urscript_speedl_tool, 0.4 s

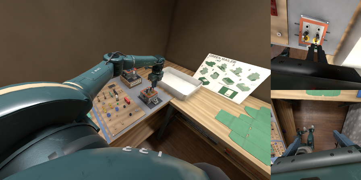R 452 87 -8, 0 100 0, 79 0 -62, 110. L 145 449 543, 0 100 0, 80 0 60, 12. Base. Head 38 42. Camera 580, 0 67 74, 100 0 0

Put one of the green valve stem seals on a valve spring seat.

speedl(in_tool([0.000, 0.000, 0.000, 0.00, 0.00, 0.00]), a=5) # right
rq_move(0) # right
speedl(in_tool([-0.001, 0.001, 0.020, 0.00, 0.00, 0.00]), a=5) # left
rq_move(255) # left
set_base([0.000, 0.000, 0.000])
set_head([0.00, 0.00])
